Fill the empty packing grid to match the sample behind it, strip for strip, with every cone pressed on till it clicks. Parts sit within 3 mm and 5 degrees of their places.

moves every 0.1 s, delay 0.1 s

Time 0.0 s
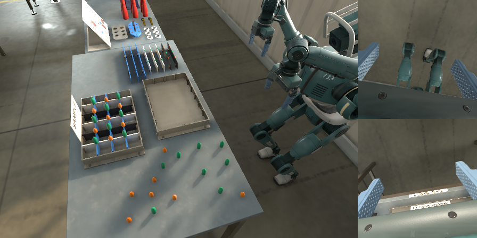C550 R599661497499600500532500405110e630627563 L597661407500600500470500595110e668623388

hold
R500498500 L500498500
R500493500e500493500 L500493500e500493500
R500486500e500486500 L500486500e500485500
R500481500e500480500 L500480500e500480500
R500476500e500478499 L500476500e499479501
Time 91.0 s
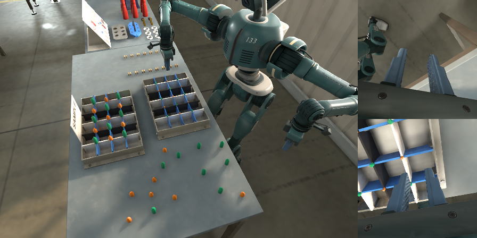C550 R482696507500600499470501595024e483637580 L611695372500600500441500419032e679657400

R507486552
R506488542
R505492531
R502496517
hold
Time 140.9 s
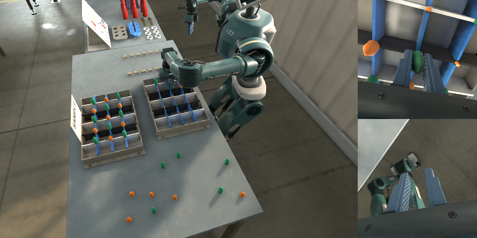C550 R517689592500600500532500595024e574649640 L487713481500600500404500472017e510635413

hold
L500505500
L500510500
L500513500
L500516499
L500509499500500499500
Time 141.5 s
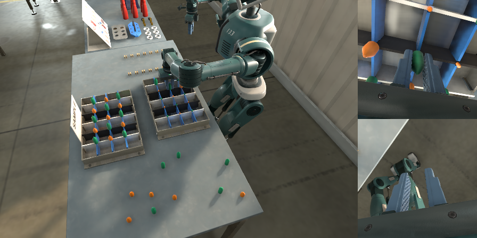C550 R517689592500600500532500595024e574649640 L487714481500600500404500472017e510636413

L501503498
L501501499
hold
L500501499
hold
L500501499499500499510
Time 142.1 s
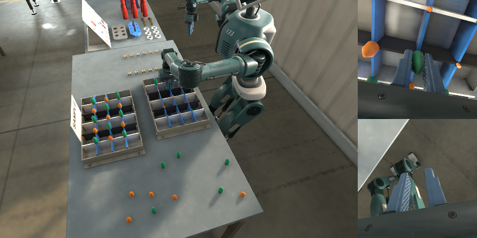C550 R517689592500600500532500595024e574649640 L487714481500600501404500472017e510636413

L500501499499500499508
L500500499500500500500
hold
L501498499500500500507
L503491491
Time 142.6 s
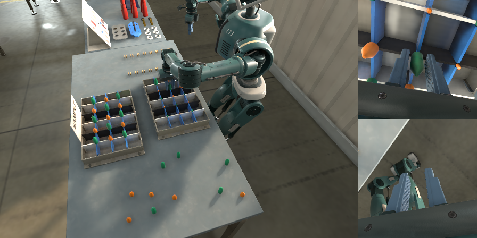C550 R517689592500600500532500595024e574649640 L487715480500600500404500472025e510636412

L505483480e512487482
L506481465
L505485453
L504491446
L503496444
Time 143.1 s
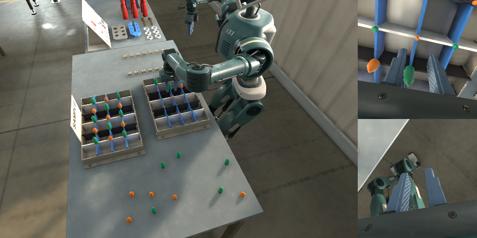C550 R517689592500600500532500595024e574649640 L489707467500600500404500472032e519632400

L503498443
L503498443e540503468
L502498443e540505472
L502497443e541506475
L503498443e538508480
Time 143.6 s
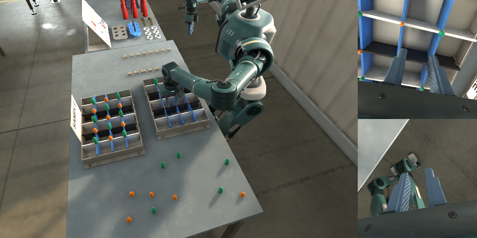C550 R517689592500600500532500595024e574649640 L491705433501600500404501472032e544635379

L503498444e537508483
L502497443
L502497443
L502498444
L503498444
